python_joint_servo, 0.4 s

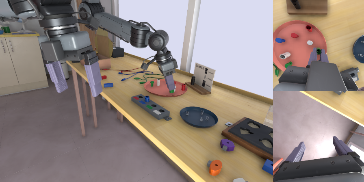R joints 4 -7 -38 94 15 -96 78, 386 39 164, 2 12 -99, 82 56 8, 94. L joints -21 -2 21 99 15 -63 27, 292 457 44, 17 29 -94, 87 -49 0, 15. Torso joints 622. Base. Camera 752 -43 312, -75 52 -41, 56 83 1
right.servo_j([0.062, -0.116, -0.655, 1.648, 0.260, -1.682, 1.367])
right.gripper.move(0.094)
left.servo_j([-0.371, -0.031, 0.370, 1.734, 0.257, -1.100, 0.467])
left.gripper.move(0.015)
torso.move(0.622)
base.move(0.000, 0.000, 0.000)

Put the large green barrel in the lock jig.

left.servo_j([-0.428, -0.031, 0.320, 1.822, 0.059, -1.087, 0.339])
left.gripper.move(0.010)
